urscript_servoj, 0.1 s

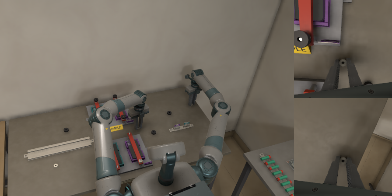R joints 99 49 -95 48 93 -95 -8, 713 -581 13, 0 0 -100, 13 -99 0, 20. L joints 112 -6 -114 68 121 -75 73, 637 -124 14, 0 0 -100, 13 -99 0, 21. Torso joints 507. Base. Camera -544 415 1379, 68 -34 -65, -41 -91 5
servoj([1.7206, 0.8551, -1.6521, 0.8409, 1.6253, -1.6547, -0.1420]) # right
rq_move(215) # right
servoj([1.9480, -0.1030, -1.9976, 1.1897, 2.1040, -1.3134, 1.2667]) # left
rq_move(214) # left
set_torso([0.507])
set_base([0.000, 0.000, 0.0000])

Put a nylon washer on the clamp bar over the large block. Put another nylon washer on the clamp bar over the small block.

servoj([1.7428, 0.8746, -1.6441, 0.9422, 1.6242, -1.6779, -0.0735]) # right
rq_move(255) # right
servoj([1.9831, -0.0894, -1.9721, 1.1958, 2.1210, -1.3501, 1.2692]) # left
rq_move(255) # left
set_base([0.000, 0.000, -0.0003])
